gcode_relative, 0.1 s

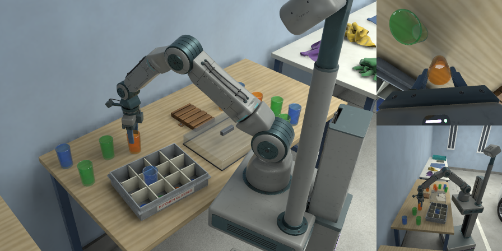R 639 -19 79, 0 0 -100, 37 -93 0, 55. Base. Camera -216 977 1076, 41 -69 -59, -86 -51 -1

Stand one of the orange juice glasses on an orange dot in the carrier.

G91 G1 X0.1 Y0.0 Z7.0 A0.0 B0.0 C0.0 S49.2
